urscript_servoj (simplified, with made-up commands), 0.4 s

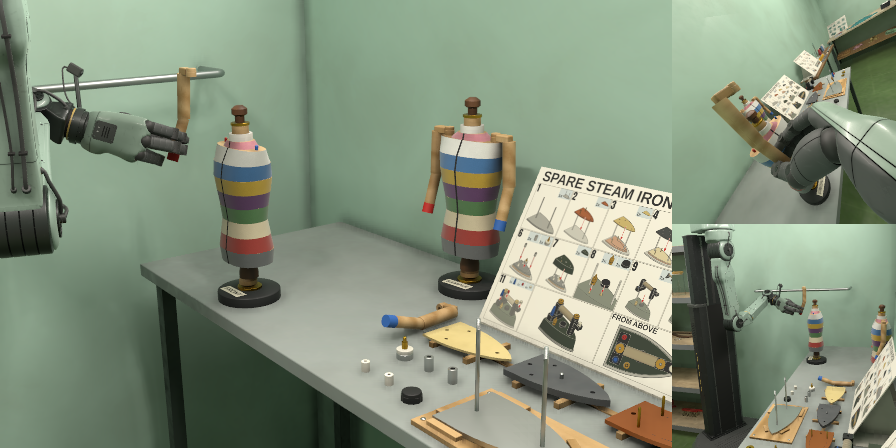R joints -103 0 116 -75 -105 145, 243 418 312, 66 65 -38, 69 -73 -5, 14, tips 20 38 148, 31 72 149, 10 71 150, -14 51 67. Torso joints 712. Base. Camera 480 -1196 598, 4 96 -27, 100 -5 -2
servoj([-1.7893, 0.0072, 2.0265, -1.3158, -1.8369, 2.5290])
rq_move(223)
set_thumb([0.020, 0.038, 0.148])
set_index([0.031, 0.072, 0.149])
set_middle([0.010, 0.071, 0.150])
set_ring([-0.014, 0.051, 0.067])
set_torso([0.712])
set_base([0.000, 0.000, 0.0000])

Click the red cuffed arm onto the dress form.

servoj([-1.7891, 0.0123, 2.0372, -1.3192, -1.8408, 2.5137])
rq_move(254)
set_thumb([0.023, 0.074, 0.133])
set_index([0.028, 0.055, 0.143])
set_middle([0.006, 0.053, 0.141])
set_ring([-0.014, 0.051, 0.068])
set_torso([0.669])
set_base([0.000, 0.000, -0.0004])
